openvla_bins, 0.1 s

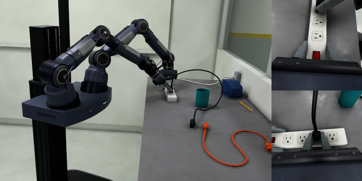R 208 -8 1653, 69 69 22, 0 30 -95, 21. L 214 -21 1777, -4 89 -46, -100 -4 1, 52. Base. Camera 531, 4 -95 -30

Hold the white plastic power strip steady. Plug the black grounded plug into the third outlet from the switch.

128 128 128 128 128 128 104 128 128 128 128 128 128 173 128 128 128
